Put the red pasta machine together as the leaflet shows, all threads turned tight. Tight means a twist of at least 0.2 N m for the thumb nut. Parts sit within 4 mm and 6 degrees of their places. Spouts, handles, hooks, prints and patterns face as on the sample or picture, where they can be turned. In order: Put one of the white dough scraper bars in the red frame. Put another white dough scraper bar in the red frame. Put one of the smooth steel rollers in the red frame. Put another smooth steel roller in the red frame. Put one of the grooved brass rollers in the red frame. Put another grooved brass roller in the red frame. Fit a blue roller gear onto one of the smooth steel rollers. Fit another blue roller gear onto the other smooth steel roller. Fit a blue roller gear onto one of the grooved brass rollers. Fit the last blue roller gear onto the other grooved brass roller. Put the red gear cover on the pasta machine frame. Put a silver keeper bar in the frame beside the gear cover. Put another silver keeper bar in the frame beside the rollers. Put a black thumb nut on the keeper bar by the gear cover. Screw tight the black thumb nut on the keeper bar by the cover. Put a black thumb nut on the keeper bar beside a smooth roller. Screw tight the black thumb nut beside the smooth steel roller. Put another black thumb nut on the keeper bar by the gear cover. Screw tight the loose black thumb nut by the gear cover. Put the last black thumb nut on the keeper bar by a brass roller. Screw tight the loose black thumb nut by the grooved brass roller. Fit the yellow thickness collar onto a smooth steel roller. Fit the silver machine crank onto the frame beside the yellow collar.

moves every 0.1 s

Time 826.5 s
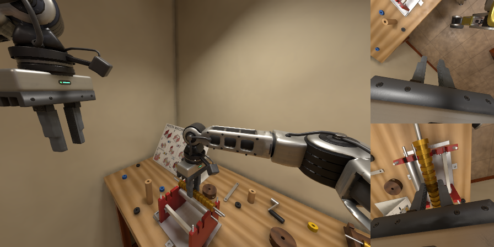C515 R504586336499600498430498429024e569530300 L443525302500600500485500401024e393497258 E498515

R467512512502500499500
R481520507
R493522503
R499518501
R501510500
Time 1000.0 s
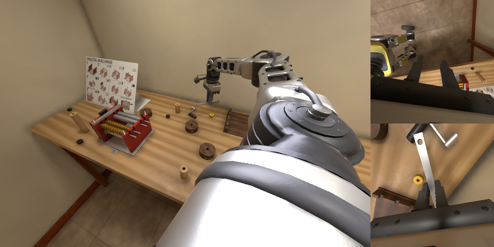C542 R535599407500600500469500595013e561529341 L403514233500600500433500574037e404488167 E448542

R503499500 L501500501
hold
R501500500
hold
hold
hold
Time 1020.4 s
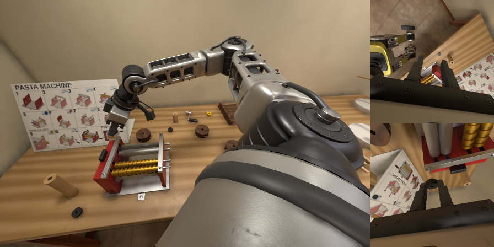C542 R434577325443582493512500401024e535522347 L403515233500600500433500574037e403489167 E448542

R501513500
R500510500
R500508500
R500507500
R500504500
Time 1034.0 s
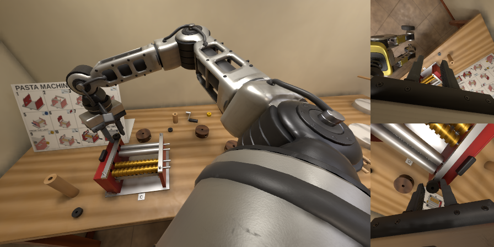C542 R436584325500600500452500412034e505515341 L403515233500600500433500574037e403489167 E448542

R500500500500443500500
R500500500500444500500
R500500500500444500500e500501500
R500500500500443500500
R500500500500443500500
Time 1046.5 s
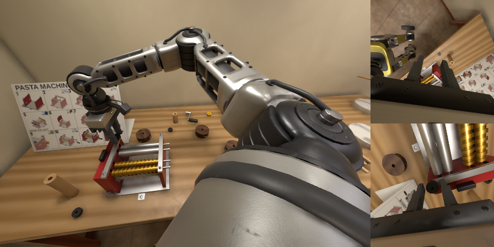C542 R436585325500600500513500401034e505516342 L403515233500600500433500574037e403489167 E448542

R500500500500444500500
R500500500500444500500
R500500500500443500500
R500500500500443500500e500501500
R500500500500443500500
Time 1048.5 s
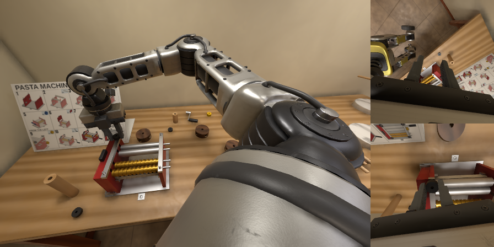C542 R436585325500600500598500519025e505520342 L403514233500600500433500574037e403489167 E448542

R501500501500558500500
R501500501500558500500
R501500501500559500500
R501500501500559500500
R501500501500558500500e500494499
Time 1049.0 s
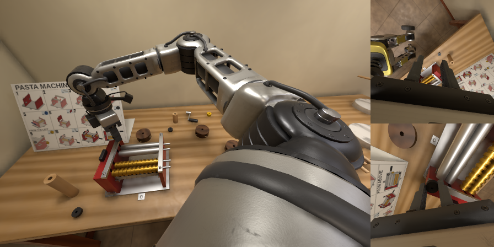C542 R436585325500600500563500422025e505519342 L403514233500600500433500574037e403489167 E448542

R501500501501558500500
R501500501501559500500
R501500501500559500500
R501500500500558500500
R501500500500558500500e500494499
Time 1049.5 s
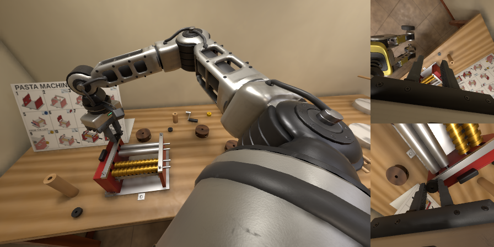C542 R435585325500600500472500404025e505516342 L403514233500600500433500574037e403488167 E448542

R501500500500558500500
R501500500500558500500
R501500500500559500500
R501500500500559500500e499493498
R501500500500558500500
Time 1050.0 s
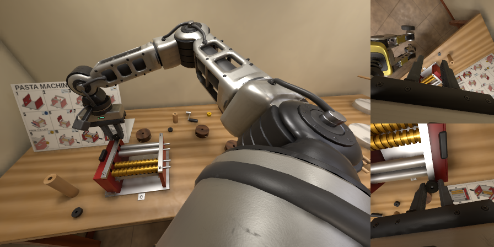C542 R436585325500600501400500491025e504514341 L403515233500600500433500574037e403489167 E448542

R501500500500558500500
R501500500499558500500
R501500500499555500500e499493498
R501500500500535500500
hold
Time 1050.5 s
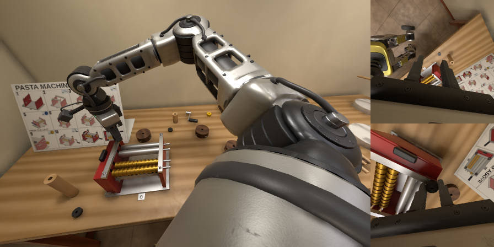C542 R436585325500600500427500568025e504511340 L403515233500600500433500574037e403489167 E448542

hold
R500500500500500500500
R500500500500500500510
R500500500500499500509
R500500500500494500500
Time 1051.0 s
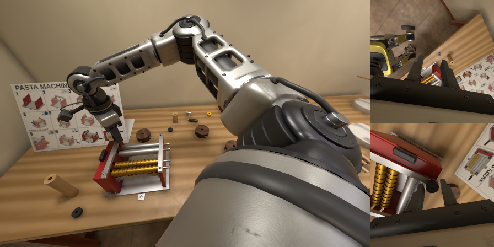C542 R436585325500600500427500568034e504511340 L403515233500600500433500574037e403489167 E448542

R500500500500477500500
R500500500500459500500
R500500500500450500500
R500500500500448500500
R500500500500448500500
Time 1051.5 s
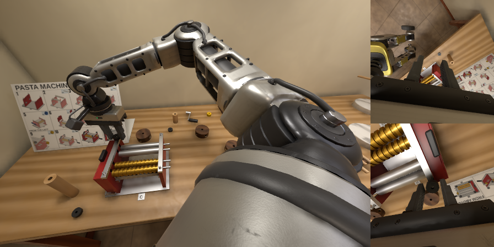C542 R436585325500600500400500495034e504513341 L403515233500600500433500574037e403489167 E448542

R500500500500449500500
R500500500500449500500e502502501
R500500500500451500466
R500499500500468500500
R501500500500487500500
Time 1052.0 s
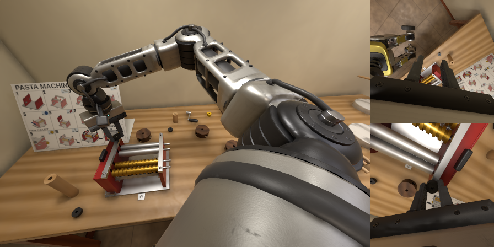C542 R436585325500600500430500429024e505515341 L403515233500600500433500574037e403489167 E448542

hold
hold
R501500500500510500500
R501500500500519500500
R501500500500522500500
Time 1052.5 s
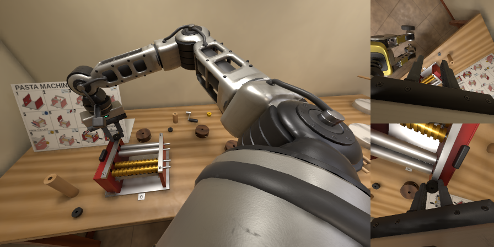C542 R436585325500600500421500439024e505515341 L403515233500600500433500574037e403489167 E448542

R501500500500523500500
R501500500500523500500
R501500500500523500500
R501500500500523500500e500495499
R501500500500523500500
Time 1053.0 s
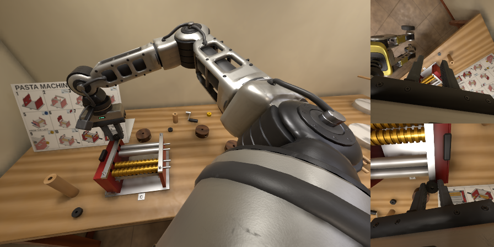C542 R436585325500600500403500476024e504514341 L403515233500600500433500574037e403489167 E448542

R501500500500523500500
R501500500500522500500
R501500500500517500500
R501500500500512500500
R501500500500509500500
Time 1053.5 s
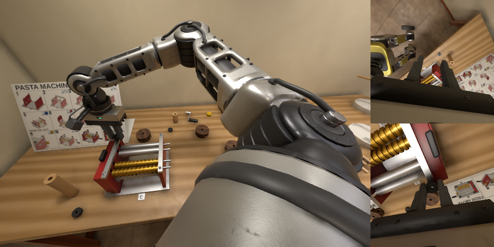C542 R436585325500600500400500504024e504513341 L403515233500600500433500574037e403489167 E448542

R501500500500508500500
R501500500500508500500
R501500500500509500500
R501500500500514500500
R501500500500519500500
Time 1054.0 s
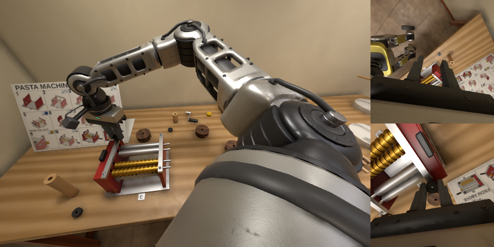C542 R436585325500600500403500524024e504513341 L403515233500600500433500574037e403489167 E448542

R501500500500516500500
R501500500500511500500
R501500500500509500500
R501500500500509500500
R501500500500509500500
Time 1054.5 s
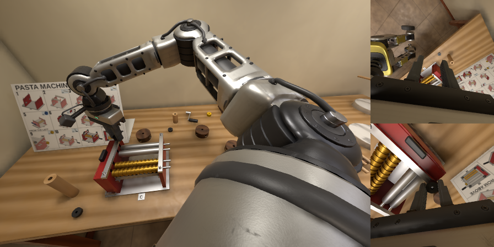C542 R436585325500600500409500541024e504513340 L403515233500600500433500574037e403489167 E448542

R501500500500509500500
R501500500500514500500
R501500500500519500500e499495498
R500500500500497500500
hold
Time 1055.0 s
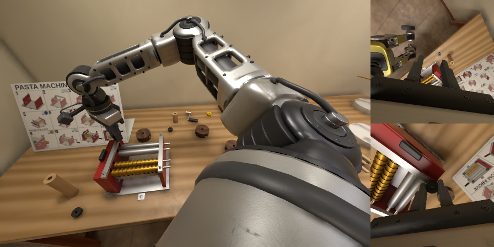C542 R436585325500600500413500549024e504511340 L403514233500600500433500574037e403488167 E448542

hold
hold
hold
R500500500500505500500
R500500500500509500500
R500500500500507500500
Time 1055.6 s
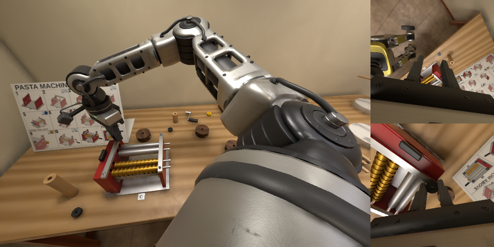C542 R435585325500600500416500554024e504511340 L403514233500600500433500574037e403488167 E448542

hold
hold
R500500500500505500500
R500500500500508500500
R500500500500506500500
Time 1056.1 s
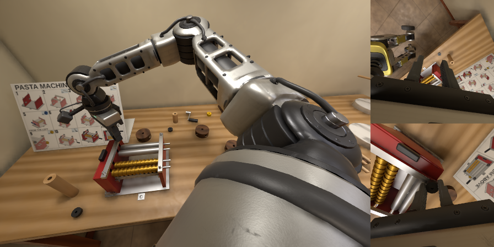C542 R435585325500600500420500560024e504511340 L403514233500600500433500574037e403488167 E448542

R500500500500503500500
hold
hold
R500500500500505500500
R500500500500508500500
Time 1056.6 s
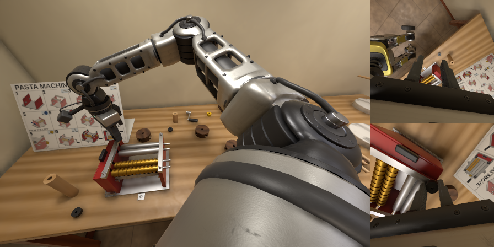C542 R435585325500600500423500563024e504511340 L403514233500600500433500574037e403488167 E448542

R500500500500507500500
hold
hold
R500500500500501500512
hold
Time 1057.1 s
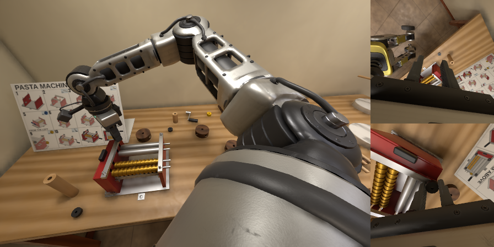C542 R436585325500600500425500566026e504511340 L403514233500600500433500574037e403488167 E448542

hold
hold
R500498500
R500491500
R500483499
R498477494500499500500
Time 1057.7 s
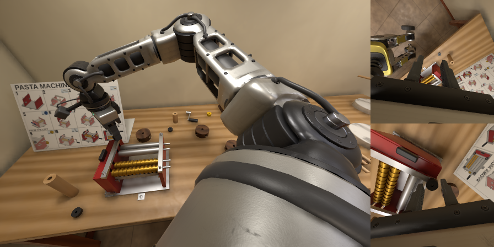C542 R435581325500600500426500567036e504509340 L403514233500600500433500574037e403488167 E448542

R495476487500496500500
R488483473500488500500
R482491460500481500500
R477497451500477500500
R476500449500476500500
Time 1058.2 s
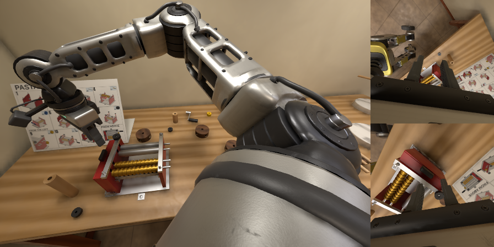C542 R428573309500600500411500546036e495506334 L403514233500600500433500574037e403488167 E448542

R477502448500475500500
R477506448500475500503
R478515452500474500500
R480526457499473500508
R485539467499474500500
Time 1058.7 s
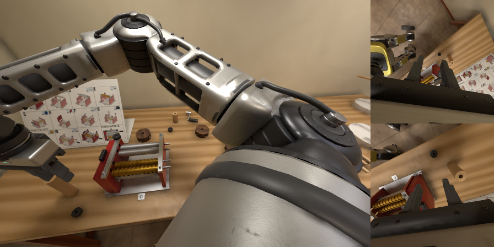C542 R416580282501600500400501499044e476511320 L403514233500600500433500574037e403488167 E448542

R489548476500476501503
R493550485500481501500
R496544490500486501500
R498533495500493500500
R499521498
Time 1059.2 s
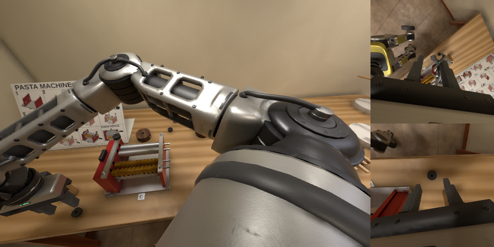C542 R413602274500600500405500469047e468525313 L403514233500600500433500574037e403488167 E448542

R500510501500500501500
hold
R500500501500500500500
hold
hold
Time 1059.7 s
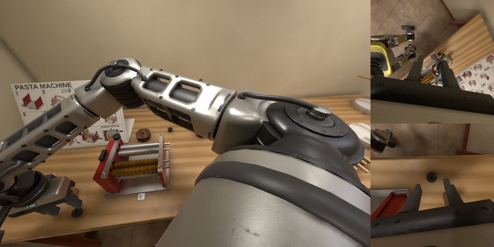C542 R413606274500600500405500468047e468527313 L403514233500600500433500574037e403488167 E448542

R500506499
R501513499
R501520499
R501522499
R501519499
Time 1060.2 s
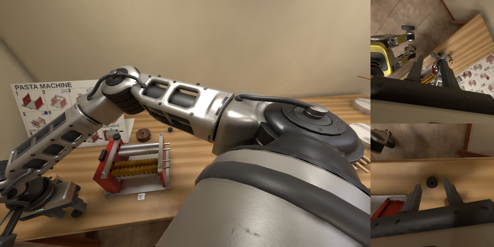C542 R413613274500600500405500468047e468531312 L403514233500600500433500574037e403488167 E448542

R500514500
R500508500
R500503500
hold
R500499500500499500460
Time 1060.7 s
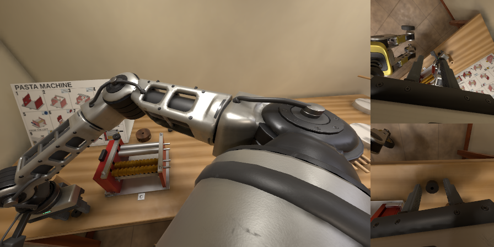C542 R413617273500600500405500468047e467533311 L403514233500600500433500574037e403488167 E448542

R500499500500499500460
R500500500500500500465
hold
R500499500
R500494500
R500488500
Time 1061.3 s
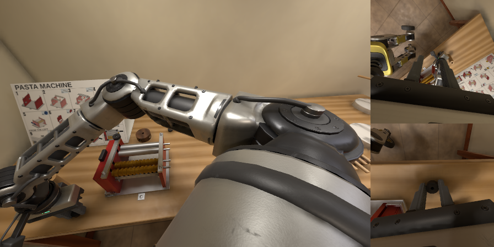C542 R413616273500600500405500468026e467533311 L403514233500600500433500574037e403488167 E448542

R500481500
R500476500
R500472500
R500471500
R500477500
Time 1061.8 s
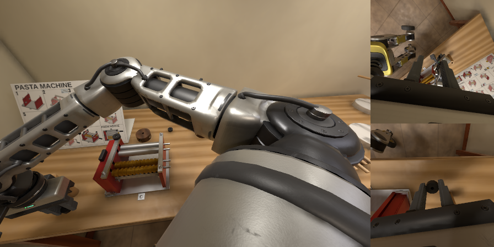C542 R413603273500600500405500468026e469525313 L403514233500600500433500574037e403488167 E448542

R500485500
R500493500
hold
R500500500
hold
R501499501
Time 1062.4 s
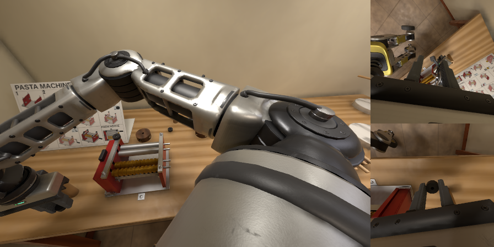C542 R413599273500600500405500468026e469523314 L403514233500600500433500574037e403488167 E448542

R502492503500499500500
R505481505500498500500
R510467508500497500500
R515457513500496500500
R519452517500495500500e523469519
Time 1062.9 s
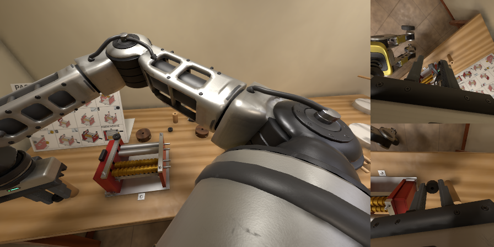C542 R417586277500600500407500464026e474515319 L403514233500600500433500574037e403488167 E448542

R524453522500495500500
R532462528500494499500
R539474534500494499500
R543486539500494499500
R544495540500495499500
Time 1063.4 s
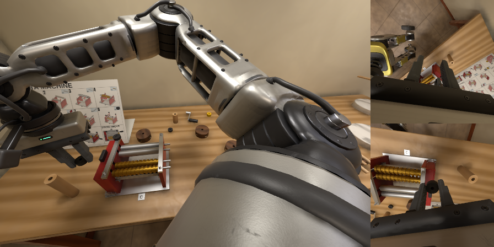C542 R435569293499600500411499454026e495506334 L403515233500600500433500574037e403489167 E448542

R545500541500495499500
R545501541500495500500
R546500541500495500500
R545500540500495499500e559509512
R545501540500495499500e557510506
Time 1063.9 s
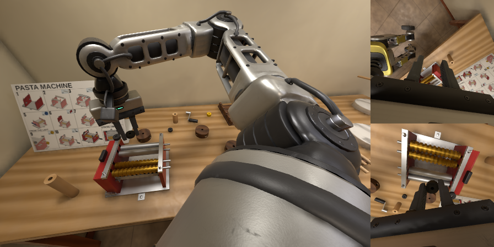C542 R459568315499600499416499446026e525510345 L403515233500600500433500574037e403489167 E448542

R542501538501495499500
R535504531501496500500
R526508523500497500500
R514513513500498499500
R504514505
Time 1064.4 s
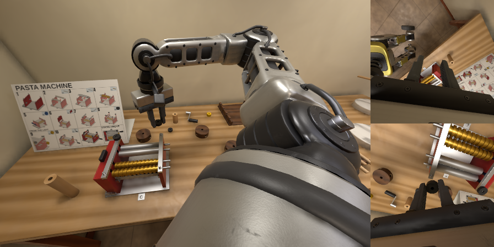C542 R476572330500600500420499440026e546517345 L403515233500600500433500574037e403489167 E448542

R500509501
hold
hold
hold
R499506499
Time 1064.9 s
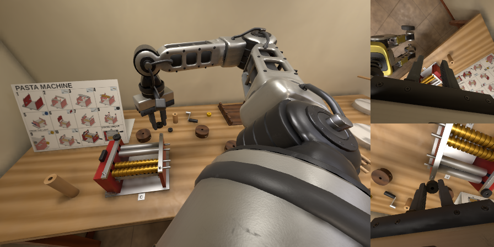C542 R476574330500600500420500440026e546518345 L403515233500600500433500574037e403489167 E448542

R500513499
R500516499
R500516499
R500513500
R500510500
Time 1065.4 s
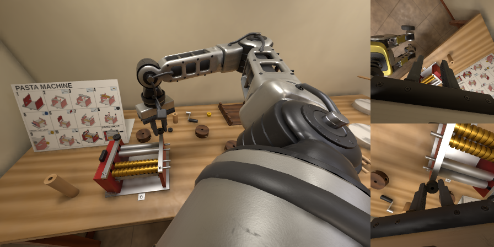C542 R476582329500600500420500440026e546520346 L403515233500600500433500574037e403489167 E448542

R500508500
R500507500
hold
hold
R500501499500523500500e501498500
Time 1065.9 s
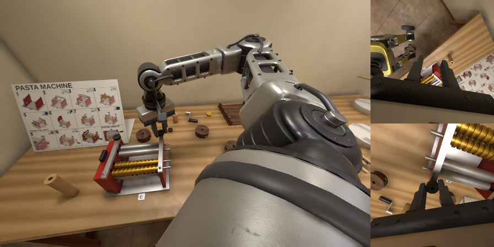C542 R476584330500600500420500440026e546521346 L403515233500600500433500574037e403489167 E448542

R500501499500547500500
R500501499500556500500
R500501500500557501500e499498499
R500501500500558501500
R501501500500558500500
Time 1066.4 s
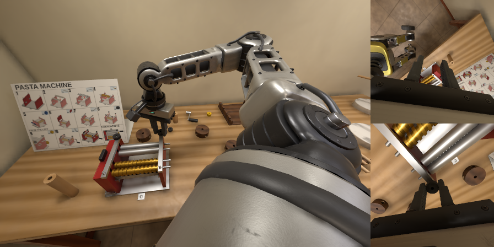C542 R476584330500600500405500531026e546519346 L403514233500600500433500574037e403488167 E448542

R501501499499558500500
R501501499499553500500e501498500
R501501499500534500500
R501501499500513500500
hold
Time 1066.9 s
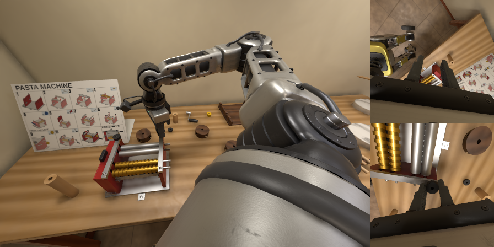C542 R476584330500600500450500586026e545519346 L403515233500600500433500574037e403489167 E448542

hold
R500500500
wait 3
R501501499500499500510
R502501499500494500508
R501501500500475500500
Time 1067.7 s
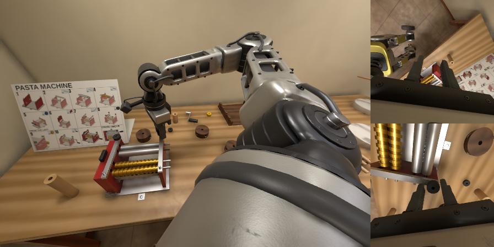C542 R476584329500600500443500582034e546519346 L403515233500600500433500574037e403489167 E448542

R500500500500455500500
R500500500500446500500
R500500500500444500500e501499500
R500500500500443500500
R499500500500443500500
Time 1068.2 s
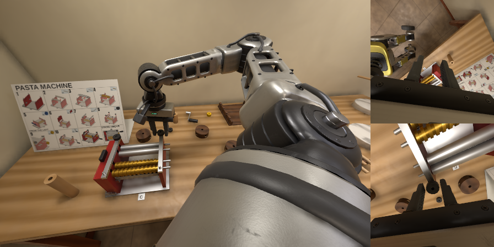C542 R476584329500600500400500496034e546520346 L403515233500600500433500574037e403489167 E448542

R500500500500444500500
R500500500501444500500e500498500
R501500500501443500500
R500500500500443500500
R500500500500443500500
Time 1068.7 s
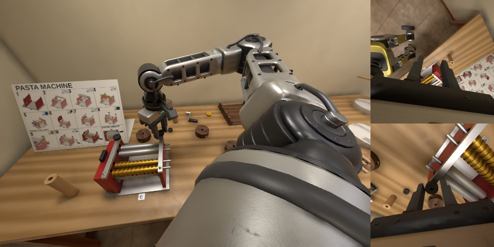C542 R476585329500600500454500411034e546521346 L403515233500600500433500574037e403489167 E448542

R500500500500443500500e501499500
R500500500500443500500
R500500500500444500500
R500500500500444500500
R500500500500443500500e501499500
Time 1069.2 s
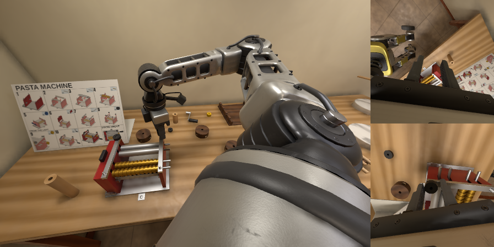C542 R476585329500600500554500416034e546521346 L403515233500600500433500574037e403489167 E448542

R500500500500443500500
R500500500500443500500
R500500500500443500500
R500500500500444500500e500498500
R500500500500444500500
